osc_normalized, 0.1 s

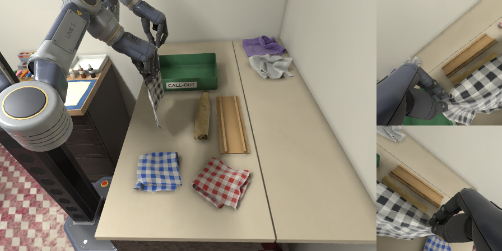R 434 -37 277, -1 5 -100, 100 4 -1, 0, tips 14 40 125, 25 48 125, 5 51 126, -10 43 56, -22 42 51. L 434 172 277, 0 -5 -100, -100 6 0, 1, tips 13 -35 126, 23 -50 126, 5 -52 126, -10 -43 56, -22 -42 51. Base. Camera 602 -631 641, -8 71 -70, 100 4 -7

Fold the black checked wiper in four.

[0.000, 0.000, 0.000, 0.000, 0.000, 0.000, 1.00, 0.000, 0.000, 0.000, 0.000, 0.000, 0.000, 0.000, 0.000, 0.000, 0.000, 0.000, 0.000, 0.000, 0.000, 0.000, 0.002, 0.002, 0.002, 0.000, 0.000, 0.000, 1.00, 0.000, 0.000, 0.000, 0.000, 0.000, 0.000, 0.000, 0.000, 0.000, 0.000, 0.000, 0.000, 0.000, 0.000, 0.000, 0.000, 0.000, 0.000]
